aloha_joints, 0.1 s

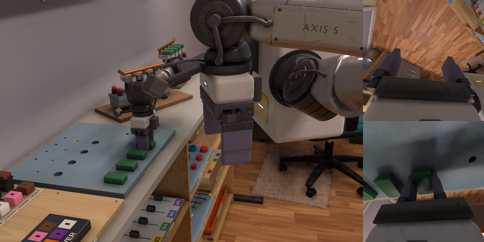R joints 49 57 -65 130 -113 96 94, 374 -242 936, 0 0 -100, -44 -90 0, 34. L joints 31 113 -10 128 120 -95 30, 283 440 1239, 0 0 -100, 0 -100 0, 94. Torso joints 530. Base. Camera 417 943 1476, -13 -92 -37, -99 16 -5
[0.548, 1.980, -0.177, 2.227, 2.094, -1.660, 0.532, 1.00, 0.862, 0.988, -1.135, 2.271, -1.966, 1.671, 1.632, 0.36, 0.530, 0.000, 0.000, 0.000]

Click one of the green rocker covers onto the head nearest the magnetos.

[0.548, 1.980, -0.177, 2.227, 2.094, -1.660, 0.532, 1.00, 0.867, 0.988, -1.130, 2.274, -1.958, 1.678, 1.639, 0.00, 0.530, 0.000, 0.000, 0.000]
